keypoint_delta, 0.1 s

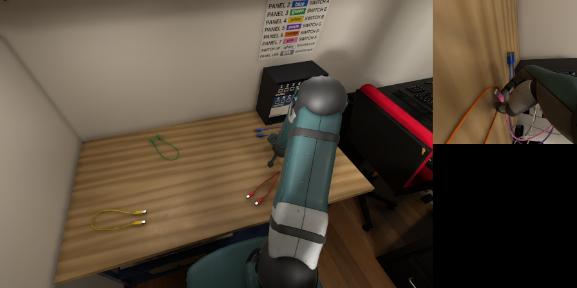R 308 747 637, 56 79 25, -40 0 92, 11, tips 15 28 124, 15 65 125, 6 44 74. Base. Head -15 49. Camera 1562, 0 75 66, 100 0 0

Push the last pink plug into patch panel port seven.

R501500499497500504501500495t500503500i500496500m500500500 B500500500
